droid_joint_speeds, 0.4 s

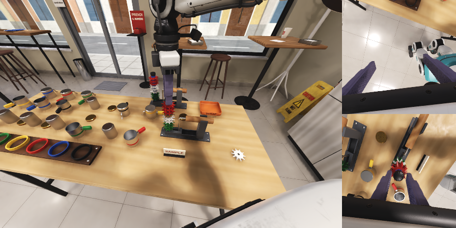R joints 135 20 -128 83 -46 80 144, 493 -132 1063, 0 0 -100, -99 17 0, 39. L joints 21 141 12 102 -32 107 -163, 255 360 1240, 0 0 -100, 0 -100 0, 128. Torso joints 334. Base. Head -19 42. Camera 149 -27 1309, 70 -24 -67, -32 -95 0

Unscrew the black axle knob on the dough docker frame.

[0.01, -0.01, -0.03, 0.01, 0.01, -0.03, 0.15, 0.70, 0.00, 0.00, 0.00, 0.00, 0.00, 0.00, 0.00, 0.00, 0.000, 0.000, 0.000, 0.000, 0.00, 0.00]
